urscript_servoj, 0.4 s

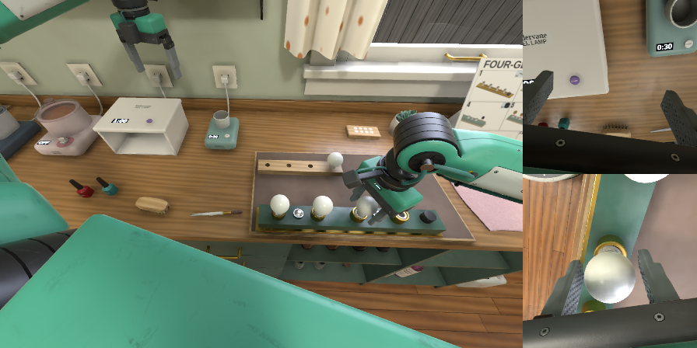R joints 87 42 -83 132 -89 95 -42, 409 -135 953, 1 0 -100, 76 65 0, 55. L joints 128 66 -112 93 105 -102 26, 555 468 1119, 0 0 -100, 0 -100 0, 110. Torso joints 581. Base. Camera 126 25 1365, 58 20 -79, 32 -95 0
servoj([1.5147, 0.7360, -1.4420, 2.2962, -1.5499, 1.6668, -0.7265]) # right
rq_move(127) # right
servoj([2.2257, 1.1466, -1.9475, 1.6181, 1.8413, -1.7832, 0.4503]) # left
rq_move(0) # left
set_torso([0.581])
set_base([0.000, 0.000, 0.0000])

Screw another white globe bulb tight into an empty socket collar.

servoj([1.5022, 0.7353, -1.4364, 2.3002, -1.5615, 1.6714, -1.6327]) # right
servoj([2.2228, 1.1484, -1.9490, 1.6210, 1.8395, -1.7791, 0.4511]) # left
set_torso([0.584])
